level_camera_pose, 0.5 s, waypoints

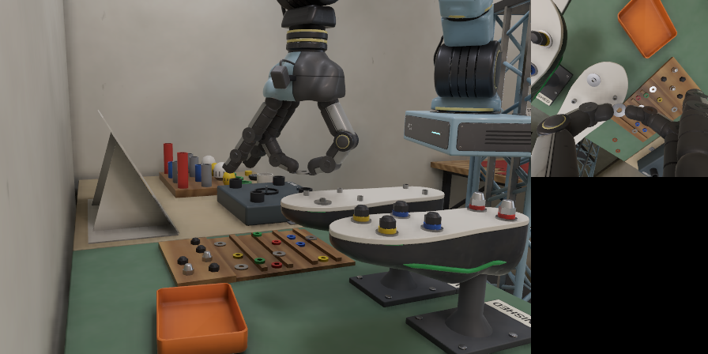R 59 115 682, 0 100 0, -87 0 49, 16, tips 0 -21 158, 30 113 167, 0 18 161, -30 113 167. Camera 316, 0 18 98, 100 -1 0
R515529421500600500413500549016t500500500i500500500m500500500r500500500

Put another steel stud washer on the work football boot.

R515529419500600500413500549002t500503499i500504496m500496499r500504496
